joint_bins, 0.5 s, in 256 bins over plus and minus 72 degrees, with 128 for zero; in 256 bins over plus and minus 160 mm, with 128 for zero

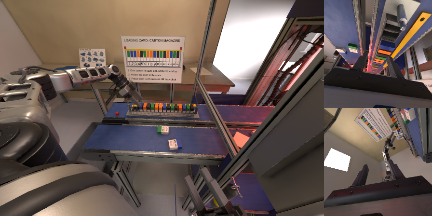R joints 17 45 -83 132 -103 -28 56, 252 44 1055, 47 84 26, -24 40 -88, 57. L joints 82 80 -92 73 125 -68 -73, 461 470 1010, 30 -48 -83, 83 56 -2, 56. Torso joints 486. Base. Head 36 38. Camera 110 51 1372, 64 46 -61, 59 -81 0

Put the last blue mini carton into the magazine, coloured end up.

128 128 128 128 128 128 128 132 148 99 114 167 77 100 215 130 128 128 128 128 128 128
